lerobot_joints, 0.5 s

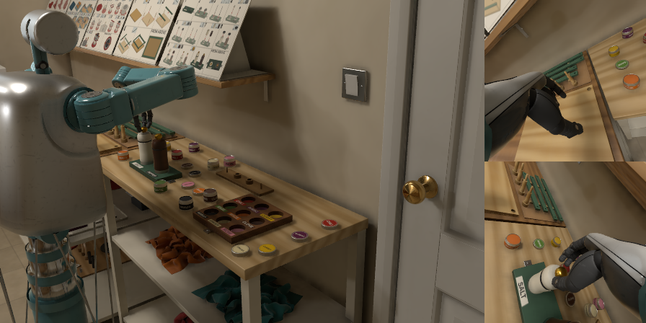R joints 105 8 -94 103 59 -78 79, 481 72 160, 0 -1 -100, 94 34 0, 34, tips 15 23 124, 24 71 125, 7 72 125. L joints 6 65 25 128 65 -87 33, 428 400 174, 1 -10 -100, -99 -10 0, 43, tips 15 -7 125, 15 -86 125, 6 -44 74. Torso joints 266. Base. Camera -679 -1354 656, 73 60 -34, 63 -78 -4
{"right_j1.pos": 105.0, "right_j2.pos": 8.3, "right_j3.pos": -93.7, "right_j4.pos": 102.8, "right_j5.pos": 58.5, "right_j6.pos": -77.5, "right_j7.pos": 79.4, "right_grip.pos": 35, "right_thumb_x.pos": 15.2, "right_thumb_y.pos": 22.6, "right_thumb_z.pos": 124.2, "right_index_x.pos": 24.1, "right_index_y.pos": 71.3, "right_index_z.pos": 125.4, "right_middle_x.pos": 6.9, "right_middle_y.pos": 71.9, "right_middle_z.pos": 125.4, "left_j1.pos": 6.0, "left_j2.pos": 65.0, "left_j3.pos": 24.6, "left_j4.pos": 128.4, "left_j5.pos": 64.7, "left_j6.pos": -87.1, "left_j7.pos": 33.2, "left_grip.pos": 45, "left_thumb_x.pos": 14.9, "left_thumb_y.pos": -6.7, "left_thumb_z.pos": 124.6, "left_index_x.pos": 14.8, "left_index_y.pos": -86.0, "left_index_z.pos": 125.2, "left_middle_x.pos": 6.5, "left_middle_y.pos": -43.6, "left_middle_z.pos": 74.4, "t1.pos": 265.9, "forward.pos": 0.0, "left.pos": 0.0, "turn_left.pos": 0.0}

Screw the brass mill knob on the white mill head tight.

{"right_j1.pos": 104.7, "right_j2.pos": 8.3, "right_j3.pos": -93.9, "right_j4.pos": 102.7, "right_j5.pos": 58.2, "right_j6.pos": -77.4, "right_j7.pos": 79.7, "right_grip.pos": 23, "right_thumb_x.pos": 15.2, "right_thumb_y.pos": 28.1, "right_thumb_z.pos": 124.2, "right_index_x.pos": 24.1, "right_index_y.pos": 64.0, "right_index_z.pos": 125.5, "right_middle_x.pos": 6.9, "right_middle_y.pos": 64.6, "right_middle_z.pos": 125.4, "left_j1.pos": 6.0, "left_j2.pos": 65.0, "left_j3.pos": 24.5, "left_j4.pos": 128.4, "left_j5.pos": 64.7, "left_j6.pos": -87.1, "left_j7.pos": 33.2, "left_grip.pos": 45, "left_thumb_x.pos": 14.9, "left_thumb_y.pos": -6.8, "left_thumb_z.pos": 124.7, "left_index_x.pos": 14.8, "left_index_y.pos": -86.2, "left_index_z.pos": 125.2, "left_middle_x.pos": 6.5, "left_middle_y.pos": -43.6, "left_middle_z.pos": 74.5, "t1.pos": 265.9, "forward.pos": 0.1, "left.pos": -0.1, "turn_left.pos": 0.0}
